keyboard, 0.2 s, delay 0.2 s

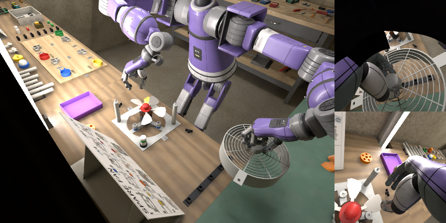R -110 546 710, 1 100 0, -100 1 2, 33, tips 15 23 124, 24 70 125, 6 71 126, -10 40 66. L 289 492 374, -1 100 1, 85 1 -52, 28, tips 16 -25 124, 24 -68 125, 6 -68 125, -10 -43 55. Base. Camera 727, 3 70 72, 100 -4 0

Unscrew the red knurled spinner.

R> d14 f2 s13 e8 L> d27 f20 s22 q6 x15
